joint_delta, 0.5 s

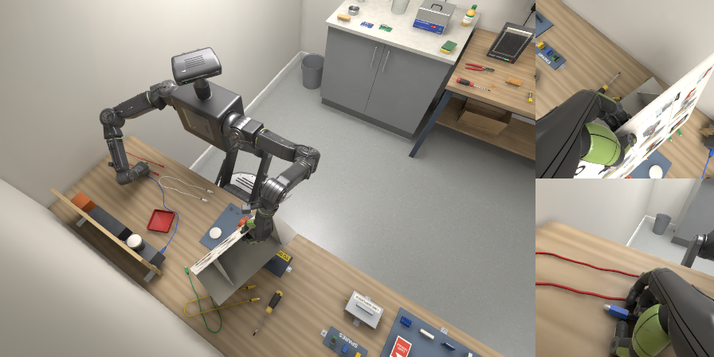R joints 74 43 -112 87 91 -101 -126, 343 -345 -3, 0 -44 -90, -100 -5 2, 13, tips 17 27 106, 18 67 106, 6 43 74, -10 40 66, -22 39 60. L joints 4 95 27 87 -80 93 -105, 412 504 404, 22 -66 -71, -49 -71 50, 0, tips 20 -43 122, 25 -56 124, 6 -53 122, -10 -44 56, -22 -42 51. Torso joints 440. Base. Camera 652 828 1364, -41 -34 -85, -56 82 -5

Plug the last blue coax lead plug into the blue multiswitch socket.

R497500499496495507497498t500502500i499502502m500500500r500500500l500500500 L497504500500505497502500t498457466i494519491m499520486r500500500l501501501 B500500500
